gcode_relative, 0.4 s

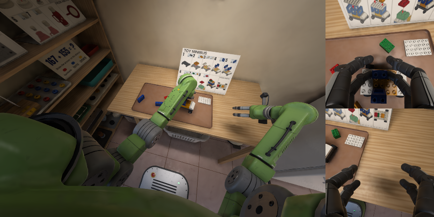R 554 -343 172, 55 14 -82, 25 -97 0, 88, tips 18 -52 147, 18 51 147, -18 51 147, -18 -51 147. L 661 -9 104, 51 -7 -86, -13 -99 0, 24, tips 18 20 147, 18 -20 147, -18 -21 147, -18 22 147. Base. Head 15 56. Camera 102 18 702, 54 15 -83, 26 -96 0

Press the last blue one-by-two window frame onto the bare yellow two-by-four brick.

T1 G91 G1 X0.0 Y0.0 Z0.0 A0.0 B0.0 C0.0 S87.9
T2 G91 G1 X0.6 Y0.9 Z-2.9 A0.0 B0.0 C0.0 S24.6
T2 M100 (middle) 0.0 1.0 -0.2
T2 M100 (ring) 0.0 -1.2 -0.9
